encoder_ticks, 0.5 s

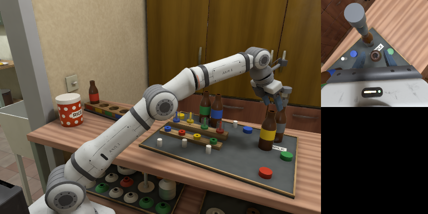R joints 48 46 31 1 70 -1, 588 -584 1334, 36 -39 -85, -73 -68 0, 54. Torso joints 590. Base. Camera -335 -500 1662, 85 37 -38, 39 -92 -1
2595,2577,2404,2055,2849,2039,54,590,0,0,2048

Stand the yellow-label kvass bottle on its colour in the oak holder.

2597,2548,2523,2057,2758,2036,54,590,0,0,2048
